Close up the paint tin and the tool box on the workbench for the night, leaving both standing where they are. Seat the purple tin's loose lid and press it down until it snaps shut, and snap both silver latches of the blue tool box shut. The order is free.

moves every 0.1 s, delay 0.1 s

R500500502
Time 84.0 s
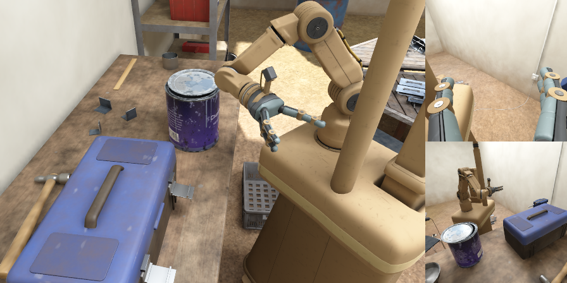C538 R544600380555509417417498444106t500437622i510562623m490562623e557564433

R497500509502504499500t500506500i500494500m500494500
R491500520505510498500t500512500i500489500m500489500
R487500528507514497500t500511500i500489500m500489500
R485500531507516497500t500510499i500490499m500490499
R484500533507517497500t500507499i500490499m500490499
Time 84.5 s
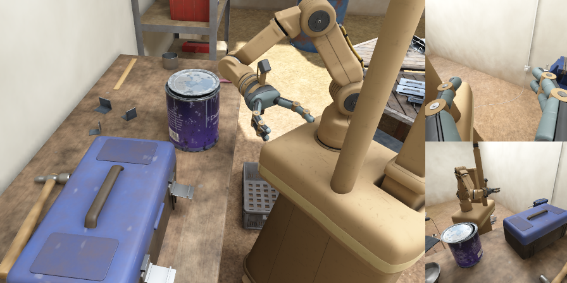C538 R539600390539515409408505462087t500449623i510550624m490550624e561561439

R484501534507517497500t500506500i500489500m500489500
R484501535507516497500t500505500i500488500m500488500
R483501536508517497500t500506500i500495500m500495500
R483501536507517497500t500507500i500495500m500495500
R484501537507517497500t500508500i500497500m500497500
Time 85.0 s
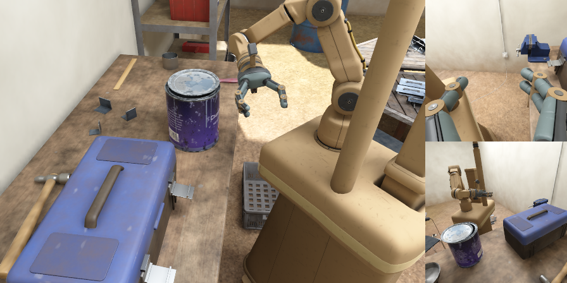C538 R529601409509526404401514494065t500458622i510538623m490538623e566559447

R484501538507518497500t500500501i500496500m500496500
R484501538507518498500t500509500i500488499m500488499
R484501538507517498500t500501500i500499500m500499500
R485501538506518497500t500503499
R485501539506518497500
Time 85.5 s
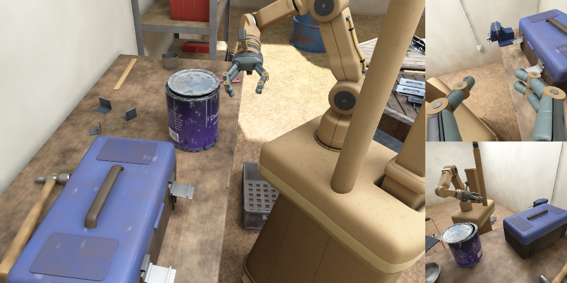C538 R520602429480538410406518529054t500464623i510532623m490532623e571558452

R485500539506518498500
R485501539506518498500
R485501539507518498500
R486500539507518498500
R486500538506518498500
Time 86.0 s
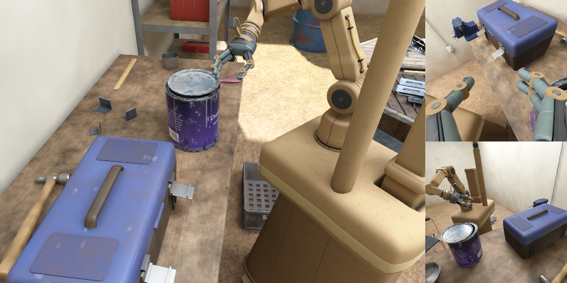C538 R512602451454549426421516560056t500464622i510534623m490534623e573559456

R486501538505518498500
R487501537505517498500
R488500536506517498500
R488500535506518498500
R488500533505518498500
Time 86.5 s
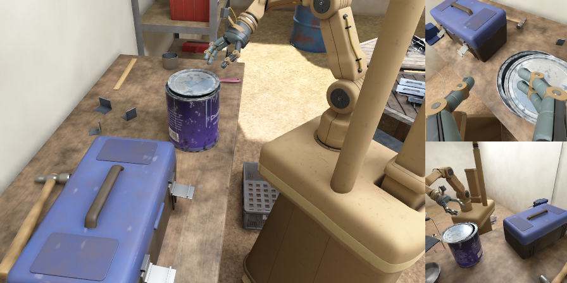C538 R505603470436558449445512583056t500464622i510534623m490534623e573560459

R489499532505517498500
R490499529505516498500
R491500526505516498500
R493500518504512499500
R497499508
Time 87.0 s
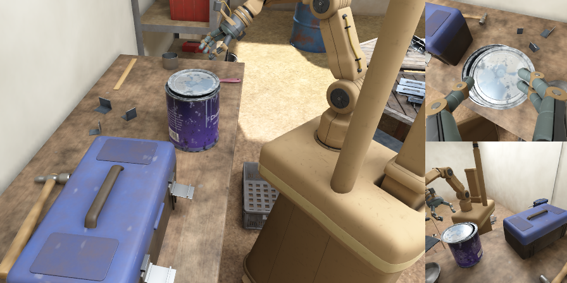C538 R499603485428564473471507595056t500464622i510534623m490534623e573560459

R500499502500502500500
hold
hold
R496507501
R488519502500499499500
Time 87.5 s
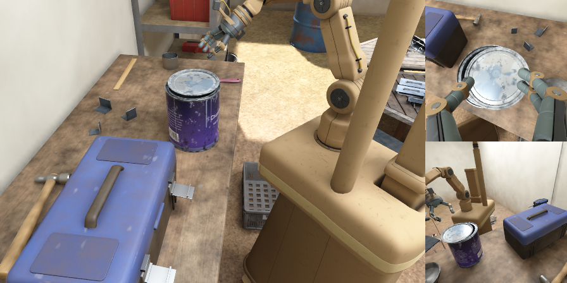C538 R498604485427564475472507596056t500464622i510534623m490534623e573560459

R485529502
R487534502
R492531502
R497523502
R501514501
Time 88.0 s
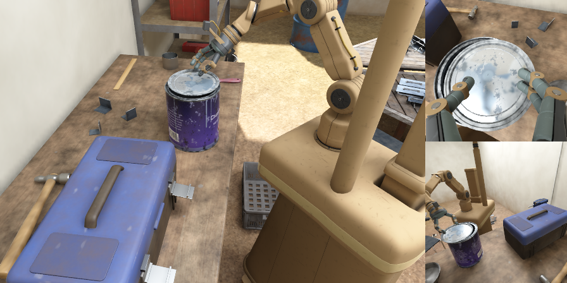C538 R492619486428565474471507596056t500464622i510534623m490534623e567565464

R501508500
R501504498
R500502495
R500502493
R499503492
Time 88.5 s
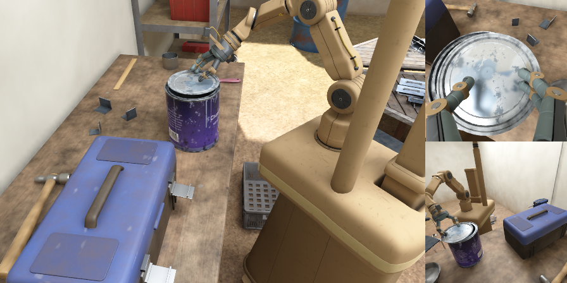C538 R493621484428564475472506596057t500464622i510534623m490538623e567564463

R498503492
R499503492m500496501
R499503492m500495501
R499503491
R499501494m500494501
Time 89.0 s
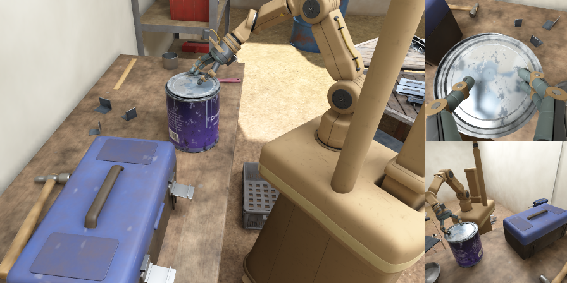C538 R492622480428565475472505596058t500464622i510534623m490538623e567563460

R499496498m500493500
R500491500m500493500
R501487500m500499500
R501490500m500502500
Rm500503500
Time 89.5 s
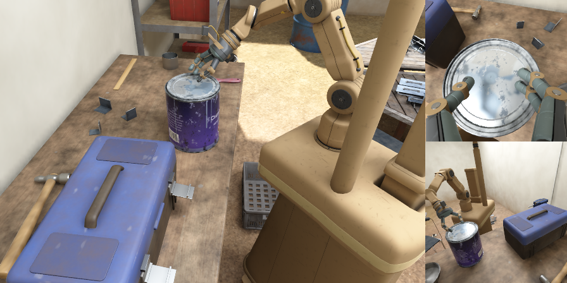C538 R492618478428565474472507596055t500464622i510534623m490532623e568562459

R500499501
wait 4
R501499502
hold
R501500502
hold
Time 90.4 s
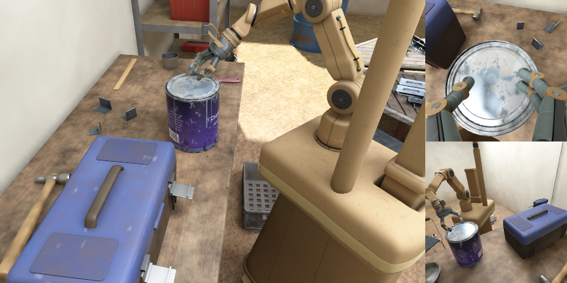C538 R492617479428565474471507596056t500464622i510534623m490534623e568562459

hold
R510502494
R518505489
R514508492
R505510498
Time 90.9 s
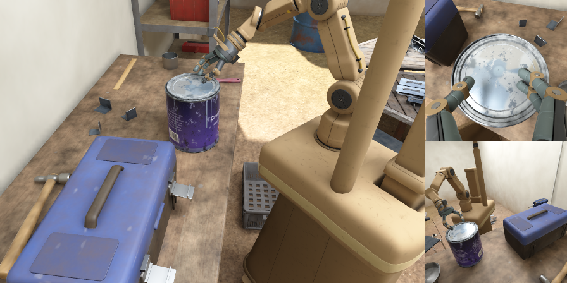C538 R497619475428564474472507596056t500464622i510534623m490534623e571559457

R500509501
R499506501
R499503498
R498502496m500501500
R496502495
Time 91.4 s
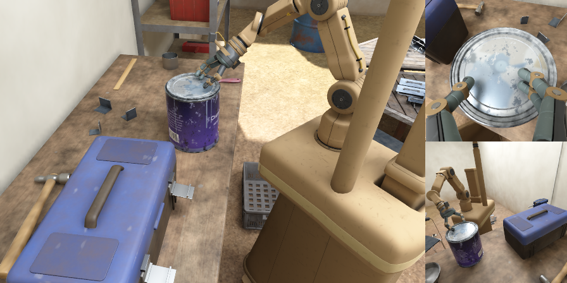C538 R496622474428565474472506596056t500464622i510534623m490535623e570560457

R496502495
hold
R499501499m500498500
R499498500
R499493499m500496501
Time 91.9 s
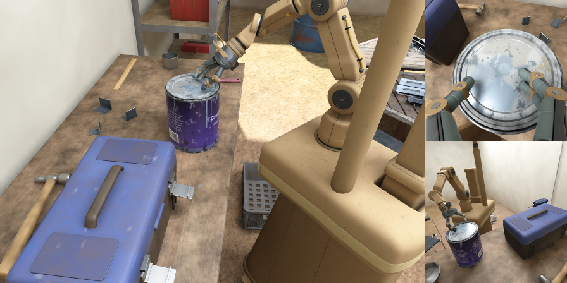C538 R495622473428565474472506596057t500464622i510534623m490536623e570560456

R500489501m500498500
R502488502
R502492502
R501497502m500501500
hold
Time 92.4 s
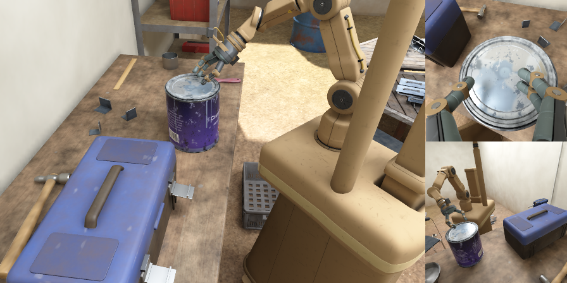C538 R495617473428565474471507596056t500464622i510534623m490534623e571559455

hold
R494501490
R488503481
R489507483
R494509490
R498510496
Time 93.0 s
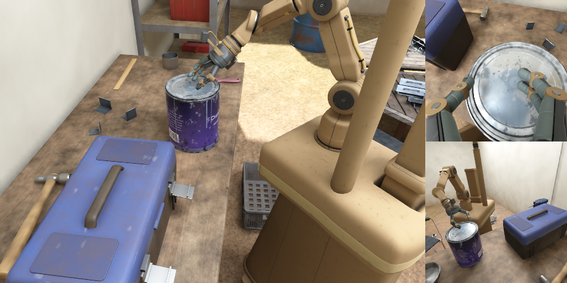C538 R491619466428565474472507596056t500464622i510534623m490535623e569559453

R501509500
R501508502
R501508501
R501510501
R501510501
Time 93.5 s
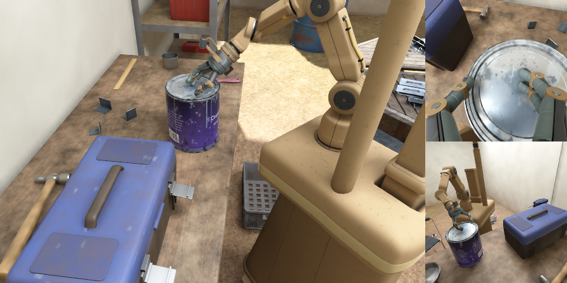C538 R490622466427564475471505596056t500464622i510534623m490535622e568559453

hold
R501510502498501498500m500500502
hold
R501509501m500501503
R501506501
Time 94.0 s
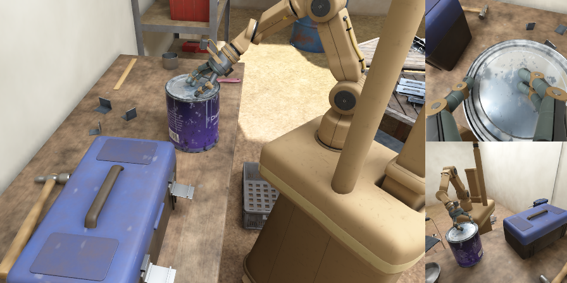C538 R490623466427564476471503596056t500464622i510534623m490534622e569559453

R501493502498500498500
R501480498501500500500m500502502
R501479480508498501500m500501500
R503489460514495500500t500497500i500503500m500502499
R504499451516494500500t500496500i500505500m500504499
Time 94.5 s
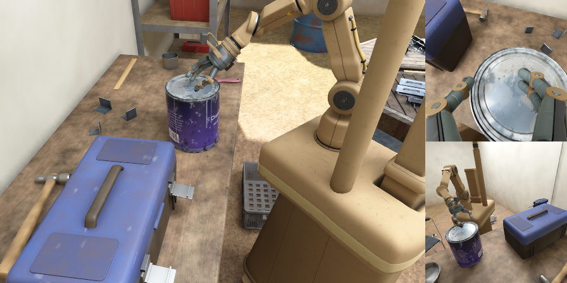C538 R491616460427566480469494595056t500464622i510534623m490536624e574555445

R505505451516494501500
R506510453515494501500
R506514454514494501500
R506518455514493502500
R506521456514493502500
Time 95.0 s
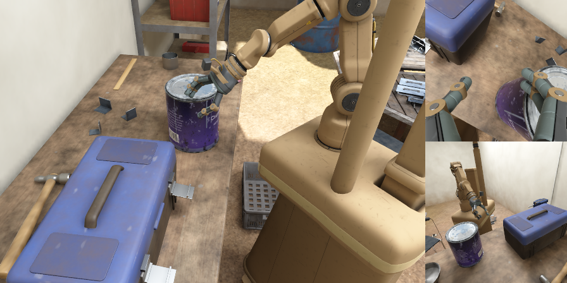C538 R493621433428569493460466585064t500461622i510539623m490539624e578554436

R507522458513494502500
R507523459513494502500
R506523460514494503500
R505523462513494505500
R504523466513494507500
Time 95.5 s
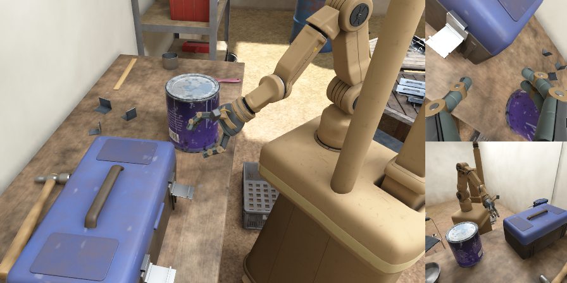C538 R496634410425566504454443568064t500460622i510539623m490539623e569558424

R502522469513494508500
R498521473513495509500
R495518478512496510500
R497510488507498506500
R499503497502499502500
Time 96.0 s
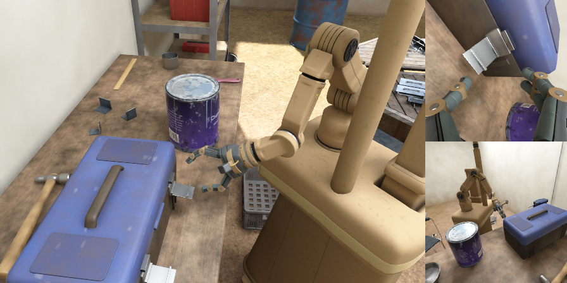C538 R495645394415551512460422548064t500460622i510539623m490539623e562570407

hold
hold
hold
hold
R500499502
R499499502
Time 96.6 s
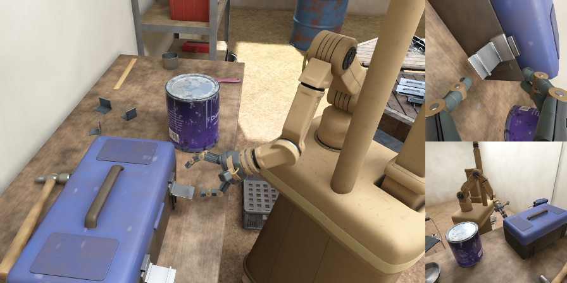C538 R495645394415551511460422548064t500460622i510539623m490539623e562570407

hold
hold
hold
R497510503503500503500
R492518504505499505500
R486515504504499504500
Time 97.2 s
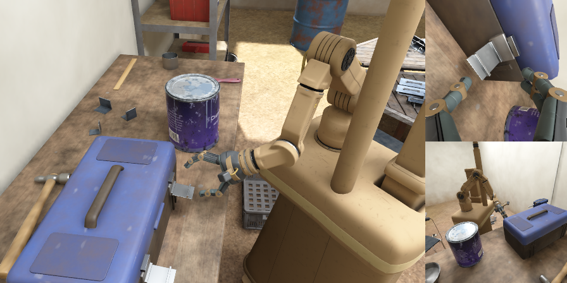C538 R493648395413548513462419545064t500460622i510539623m490539623e559574405

R483505504502500502500
R489488503501500501500
R496474502
R497469502497500498500
R494472504494500496500
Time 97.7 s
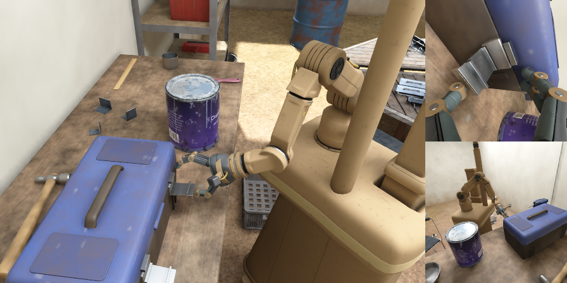C538 R488643396412546514464417543065t500459622i510539623m490539623e559571408

R491477505494500495500
R490483504493500494500
R488488505490500492500
R486493507487500489500t500501501
R488500507486500488500
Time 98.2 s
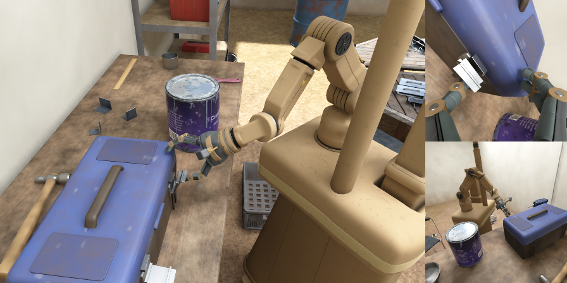C538 R482634397419558506454430555065t500459622i510539623m490539623e561565418

R492506506486501489500
R495507503491504493500m500496500
R495506501496507497500t500503500i500497500m500492501
R494506501498509498500t500507499i500495500m500488501
R494507501498510498500m500488502
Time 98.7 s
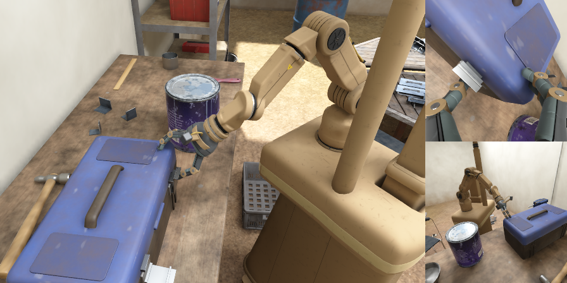C538 R479634398426567501451445568070t500460623i510538623m490550621e559566419

R496507501498507499500
R497506502
hold
hold
R507498501499501499500t500505501i500497500m500487502
